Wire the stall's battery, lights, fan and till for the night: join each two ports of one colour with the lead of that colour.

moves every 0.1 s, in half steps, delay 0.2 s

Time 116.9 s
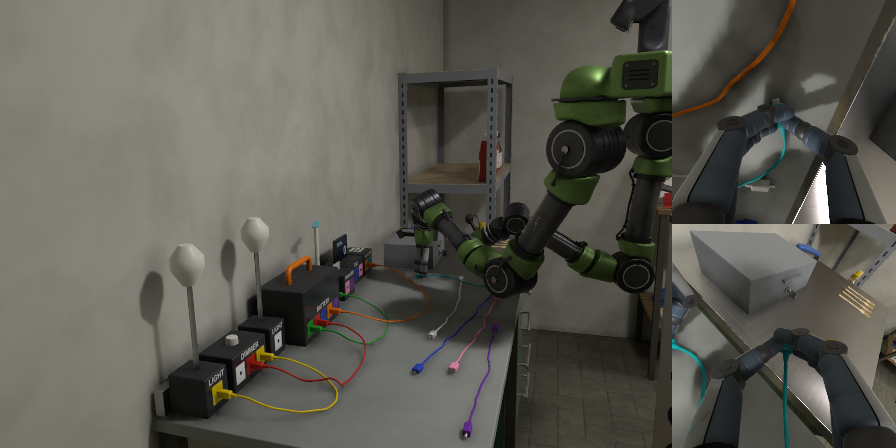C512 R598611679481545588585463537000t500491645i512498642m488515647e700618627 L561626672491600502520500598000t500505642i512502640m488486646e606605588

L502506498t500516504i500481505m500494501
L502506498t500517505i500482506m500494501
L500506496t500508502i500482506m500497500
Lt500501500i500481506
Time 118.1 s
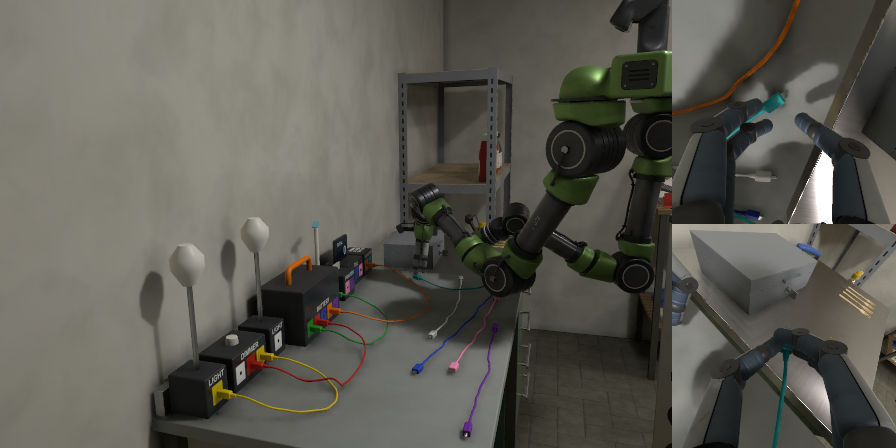C512 R598611679481545588585463537000t500491645i512498642m488515647e700618627 L561620671491600502520500598029t500521646i512468650m488480647e605605588

hold
hold
hold
L500500498500512500500
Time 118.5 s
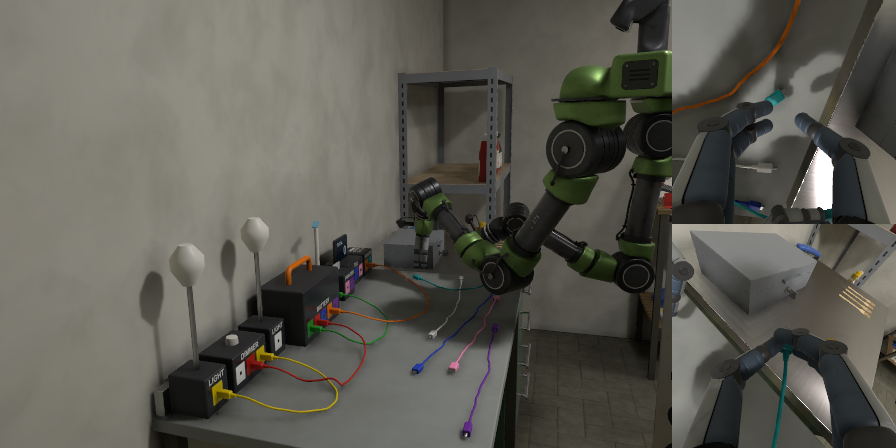C512 R598611679481545588585463537000t500491645i512498642m488515647e700618627 L561617671491600502520500598023t500521646i512480647m488481647e604604590

L500500496500524500500
L498502494500536500500
L496502492500544500500
L493504490500548500500
L491504488500550500500
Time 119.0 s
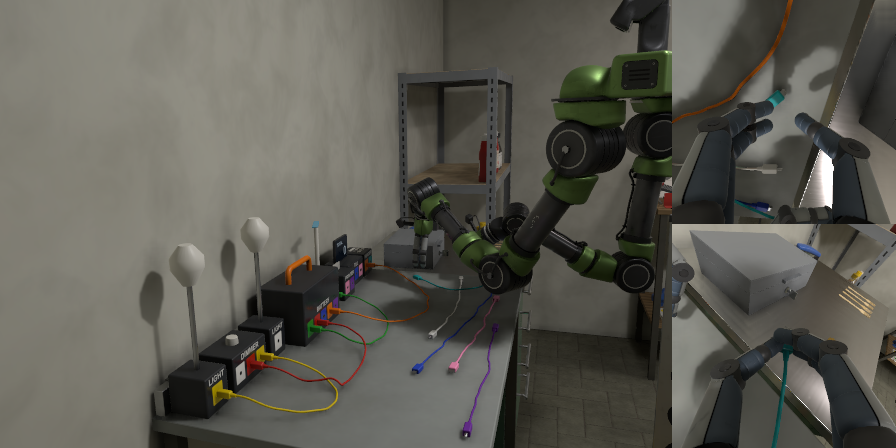C512 R598611679481545588585463537000t500491645i512498642m488515647e700618627 L561617671491600503530500596023t500521646i512480647m488481647e603603590

L491504488500552500500
L491504488500552500500
L491502488500550500500
L493504488500548500500
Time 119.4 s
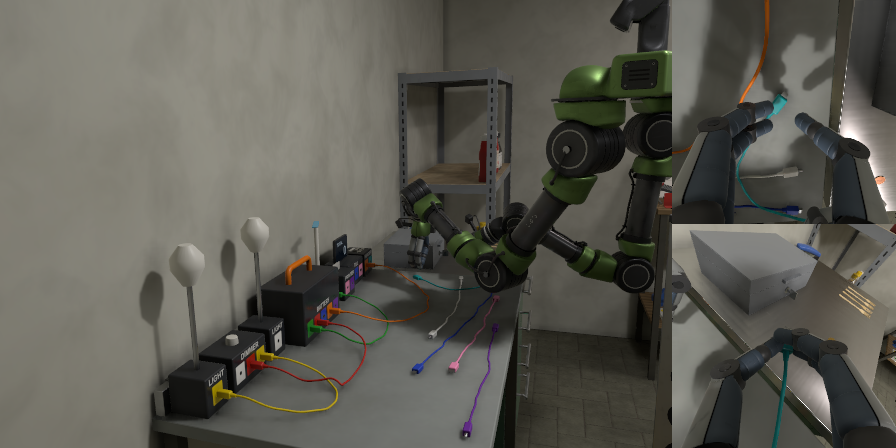C512 R598611679481545588585463537000t500491645i512498642m488515647e700618627 L560618670492600505553500585023t500521646i512480647m488481647e600602590

L495502490500544500500
L496500492500538500500
L500498496500526500500
hold
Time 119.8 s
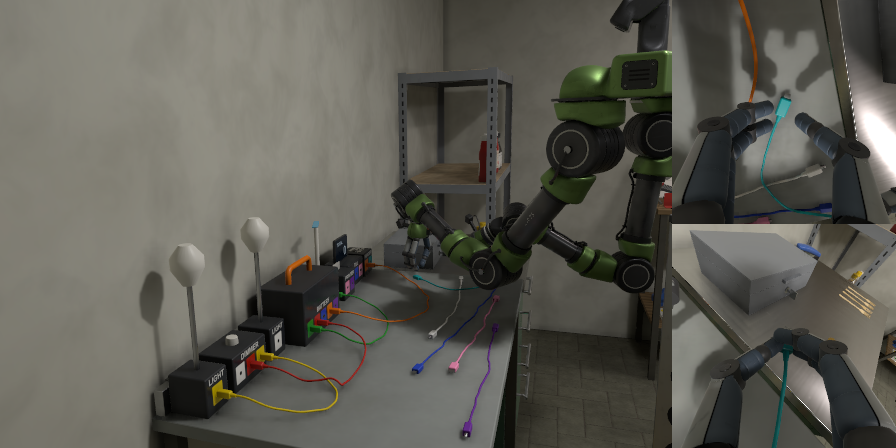C512 R598611679481545588585463537000t500491645i512498642m488515647e700618627 L558619668494600507574500568023t500521646i512480647m488481647e597600591

hold
hold
hold
L502514500500504500500
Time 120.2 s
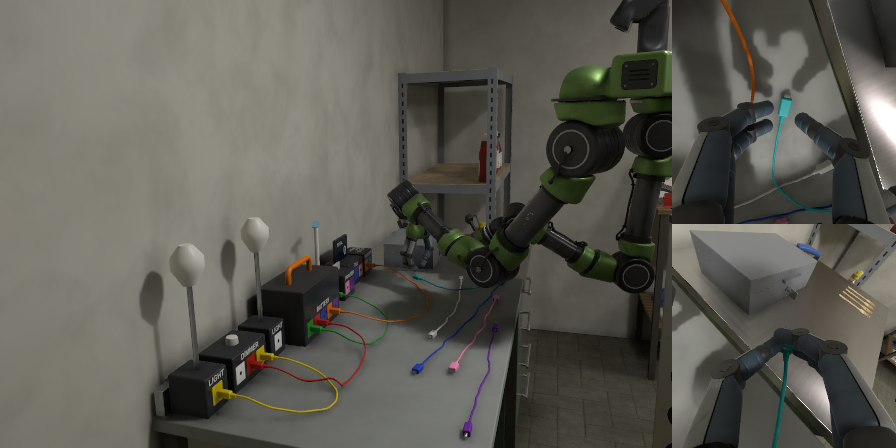C512 R598611679481545588585463537000t500491645i512498642m488515647e700618627 L558619668494600508581500559023t500521646i512480647m488481647e596599592

L502528500500506502500
L502540498
L502540498500504500500
L502532498500502500500
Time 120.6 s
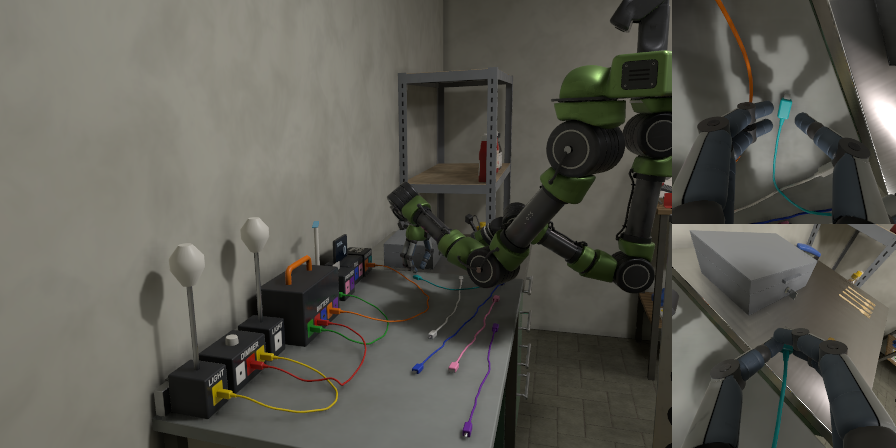C512 R598611679481545588585463537000t500491645i512498642m488515647e700618627 L558621668494600508582500557023t500521646i512480647m488481647e596599592

L502524498t500496500i500504500m500504500
L502516500t500495500i500505500m500505500
L502510500t500495500i500505500m500505500
L502508500t500495500i500505500m500505500
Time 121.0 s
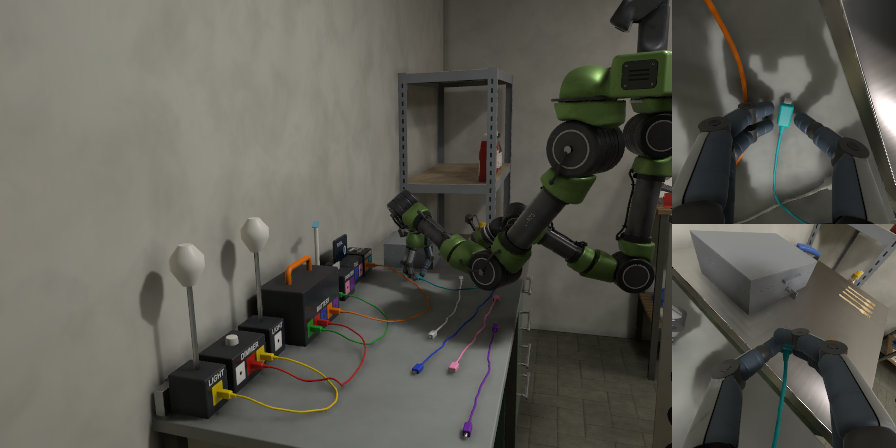C512 R598611679481545588585463537000t500491645i512498642m488515647e700618627 L558626668494600508583500556020t500519646i512482647m488482647e597601590

Lt500495500i500505500m500505500
Lt500500499i500502500m500501500
Lt500485493i500511495m500511496
L502504500t500472484i500522489m500522490
